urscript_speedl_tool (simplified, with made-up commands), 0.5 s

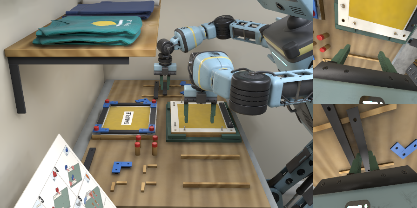R 39 613 1670, -1 100 0, 100 1 -3, 21. L 148 535 1125, 0 100 -1, 100 0 -3, 80. Base. Camera 655, 0 39 92, 100 1 0

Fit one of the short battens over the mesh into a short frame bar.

right: speedl(in_tool([-0.106, 0.062, -0.114, 0.00, 0.01, 0.89]), a=5)
right: rq_move(255)
left: speedl(in_tool([0.000, 0.000, 0.000, 0.00, 0.00, 0.00]), a=5)
left: rq_move(70)
set_base([0.000, 0.000, 0.000])
